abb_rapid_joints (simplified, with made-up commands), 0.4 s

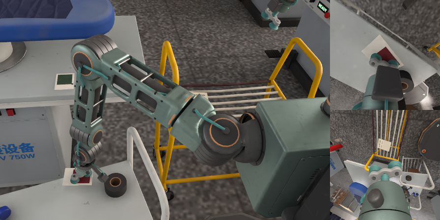R joints 154 12 51 100 45 -40 72, 525 -60 1065, 30 14 -94, -89 -33 -33, 40. L joints 114 45 -26 108 -5 17 -20, 315 602 580, 14 25 -96, 50 -85 -15, 0. Torso joints 521. Camera -371 479 1551, 71 -17 -69, -16 -98 7
T_ROB_R: MoveAbsJ [153.7,11.9,51.3,99.6,44.9,-40.2,72.2], v10, fine, tool0;
T_ROB_R: g_MoveTo 40.0;
T_ROB_L: MoveAbsJ [113.8,44.8,-26.2,107.8,-5.5,17.2,-20.4], v10, fine, tool0;
T_ROB_L: g_MoveTo 0.0;
Set_torso [521.0];

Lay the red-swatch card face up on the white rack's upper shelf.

T_ROB_L: MoveAbsJ [107.1,48.8,-23.7,105.5,-7.0,20.4,-21.1], v150, fine, tool0;
